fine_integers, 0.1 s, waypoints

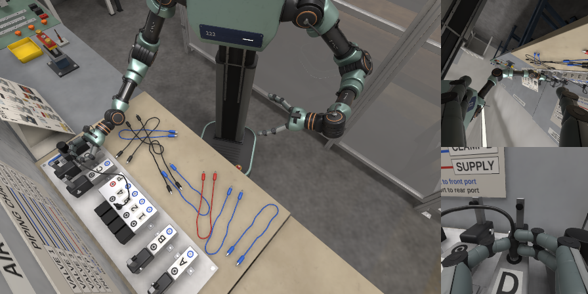R 581 -536 904, 93 -35 -11, -34 -94 5, 6, tips 0 -14 129, 12 8 130, -12 10 130. L 302 187 1064, -23 -91 -35, 93 -10 -36, 126, tips 0 75 145, 12 -74 147, -12 -74 147. Base. Camera 898 126 1780, -50 -9 -86, -22 97 2
58137,-53590,90372,21277,-3241,18956,563,0,-1360,12877,1151,784,13036,-1152,1042,13004,30199,18708,106430,14543,16869,-13905,12610,0,7512,14545,1151,-7405,14655,-1152,-7405,14655,0,0,0

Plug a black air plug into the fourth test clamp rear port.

58010,-53567,89796,21278,-3277,19065,0,0,-139,12131,1152,-267,12387,-1151,-156,12404,30241,18789,106398,14541,16866,-13908,12610,0,7516,14543,1151,-7410,14652,-1152,-7410,14652,18,77,0
